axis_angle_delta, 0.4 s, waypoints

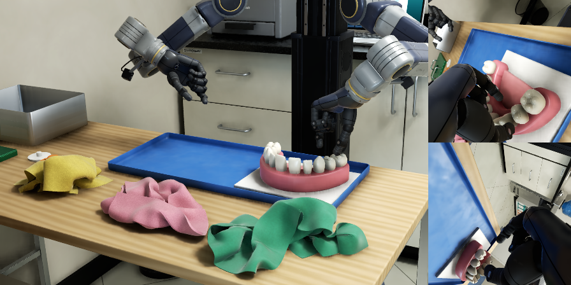R 437 -79 156, 39 78 -49, -91 23 -35, 23, tips 15 21 124, 15 73 126, 6 44 74, -10 40 66, -21 39 59. L 474 296 106, 24 -12 -96, 37 93 -3, 23, tips 15 -21 124, 16 -72 125, 7 -44 64, -10 -42 57, -22 -41 52. Base. Camera 1629 818 560, -77 -55 -33, -57 82 -4

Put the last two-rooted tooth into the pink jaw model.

right position: 0.0 0.0 0.0; rotation: -0.26 0.47 0.85 0.3; gripper: 2.3; thumb: 0.0 0.0 0.0; index: 0.0 0.0 0.0; middle: 0.0 0.0 0.0; ring: 0.0 0.0 -0.1; little: 0.0 0.0 0.0
left position: 1.8 -3.7 5.7; rotation: -0.93 0.29 -0.23 0.1; gripper: 2.8; thumb: 0.0 0.4 0.0; index: 0.0 -0.4 0.0; middle: 0.0 0.1 0.9; ring: 0.0 0.2 0.7; little: 0.0 0.2 0.5
base: 0.1 0.0 0.0
